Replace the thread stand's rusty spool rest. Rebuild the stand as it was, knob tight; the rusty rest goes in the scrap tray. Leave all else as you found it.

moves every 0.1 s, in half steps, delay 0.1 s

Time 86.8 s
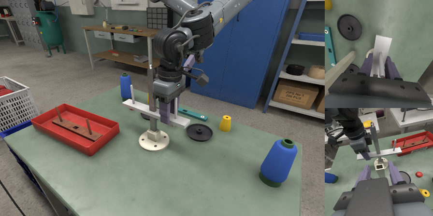C532 R513550395450552431419500558054e498485487 L507581359499600500443499418035e570484408

L502556501
L502540501
L504528501501502498521
L504516501
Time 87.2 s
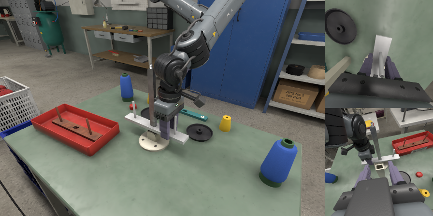C532 R513550395450552431419500558054e498485487 L507592359499600500442499418035e563481403

hold
hold
hold
hold
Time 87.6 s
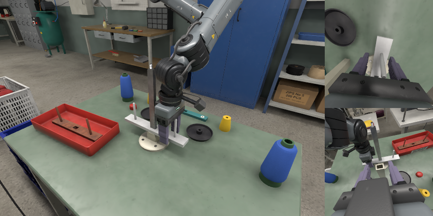C532 R514550395450552431419500558054e498485487 L508593359500600500442500418056e562481403

hold
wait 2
R500498500e497508503 L500498500e509512506
Re496516505 Le517524511
Re493522506 Le521532513
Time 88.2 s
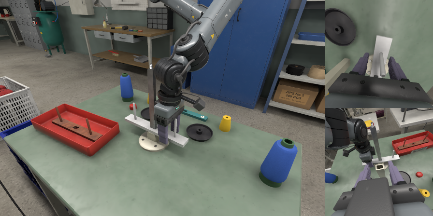C532 R513550394450552431419500558054e498487487 L508593359500600500442500419056e564483404

Re493528506 Le522536515
Re493532508 L500498500e524542516
Re494536509 Le524546516
Re495540507 Le522548515
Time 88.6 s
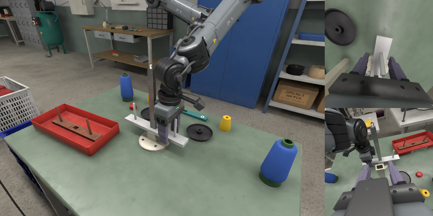C532 R514550395450552431419500558054e496494489 L508593359500600500442500419056e569492407

Re496540509 Le519548516
Re503538514 Le516546515
Re510536519 Le512544513
Re510534517 L500502500e510542513
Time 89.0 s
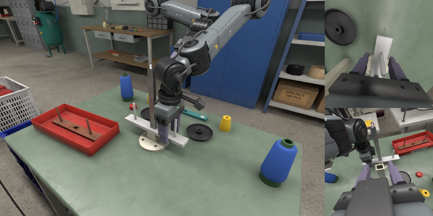C532 R513550395450552431419500558054e497503492 L508593359500600500442500419056e573503410

Re509530514 Le508538512
R501500498e510524513 Le505532509
Re507520509 Le503524508
R502502501e504514506 Le502518505
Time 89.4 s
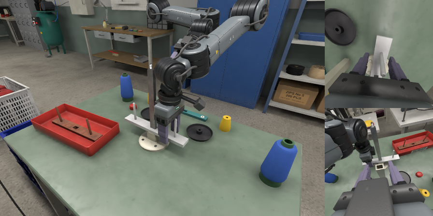C532 R513550394450552431419500558054e499508494 L508593359500600500442500419056e575510413

Re502508505 L498502499
hold
hold
L500500500
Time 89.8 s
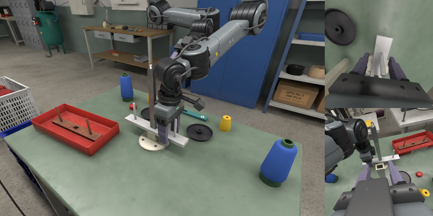C532 R514550395450552431419500558054e499509495 L508593359500600500442500419056e575511413

hold
hold
R497514497500498500500e503498508
R495530491e509496514
R495550496e519492516
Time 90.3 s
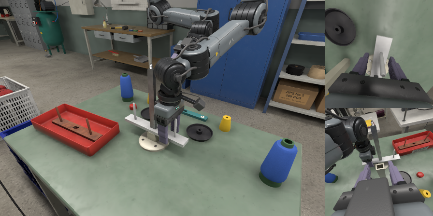C532 R513553394451552430418500558054e500509496 L508593359500600500442500419056e575511413

R500566500e517494507
R502576501e496502483
R499576497e481510462
R491566490e475512454
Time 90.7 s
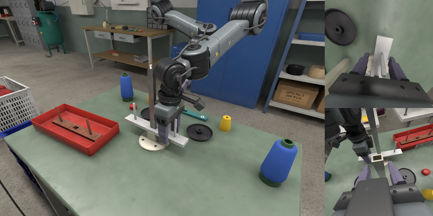C532 R513569393451552430418500558054e501509492 L508593359500600500442500419056e575511413

R486554481501498498460e476510452
R484538476501498498460e482506463
R485520479500500500460e488504471
R492508488e491504484
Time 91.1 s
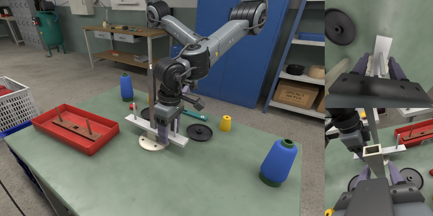C532 R510578389451552430418500557042e497511484 L508593359500600500442500419056e575511413

R497502497500500500460e495500496
R499502502500500500490
R499502502500500500490
R500502500502500501490
hold
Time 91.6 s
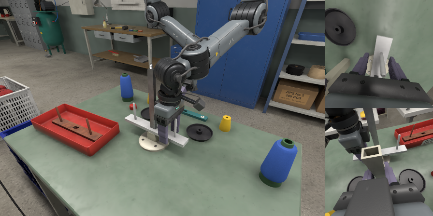C532 R509578388451551430418500557033e497511483 L508593359500600500442500419056e575511413

hold
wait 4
L498500499
R497502497 L497500497 B498500500
R494502493 L494500493 B496501500
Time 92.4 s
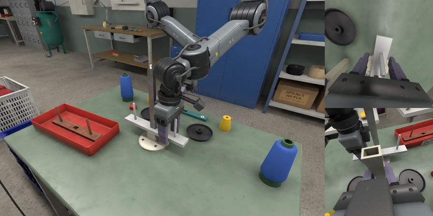C532 R509578388451552430418500557032e497511483 L508593359500600500442500419056e574511413

R491502490500500500500 L493500491 B494501500
R490502487 L493500486 B492501500
R487502484 L489500485 B490502500
R486502481 L486500481 B488502500
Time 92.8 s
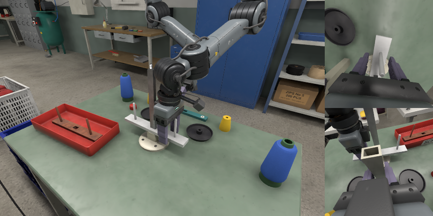C532 R509578388451552430418500557032e498511485 L508593359500600500442500419056e574510413

R485502479 L487500478 B487502500
R483502478 L485500477 B487502500
R483502478 L484500476 B486502500
R482502476 L480498475 B485502500
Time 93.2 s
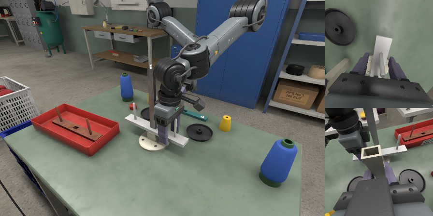C532 R509578388451552430418500557032e500511487 L508593359500600500442500419056e573508413

R480502475 L482500476 B485503500
R482502476 L482500476 B485503500
R482502476 L482498474 B485502500
R484502476 L483500478 B486502500
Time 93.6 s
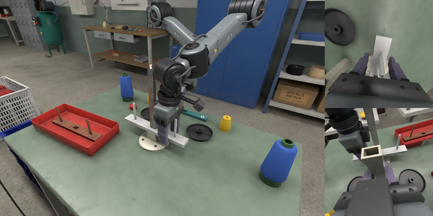C532 R509578388451551430418500557032e502511489 L508593359500600500442500418056e571504413

R483502478 L484500481 B487502500
R484502481 L487500480 B488502500
R488502482 L488500480 B489502500
R489502485e490500487 L489500485 B491502500
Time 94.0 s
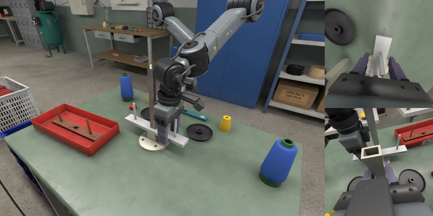C532 R509578388451552430418500557032e504511491 L508593359500600500442500419056e569500412

R492502488 L492498488 B493501500
R494502493 L493498491 B495500500
R495502496 B497500500
hold
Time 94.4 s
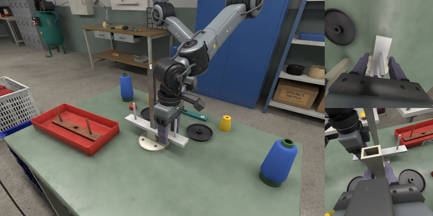C532 R509578388451552430418500557032e504511491 L507593359500600500442500419056e568498412

hold
hold
L500502500
hold
